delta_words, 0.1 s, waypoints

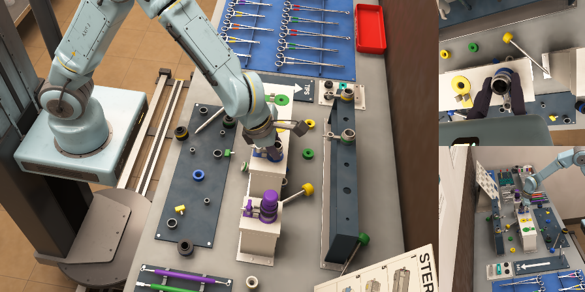R 129 771 608, 44 90 -8, -17 0 -99, 31. Base. Camera 917, 0 77 63, 100 0 0

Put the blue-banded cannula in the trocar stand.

R left 2 down 10 tipaway 0 close 31 B500500500
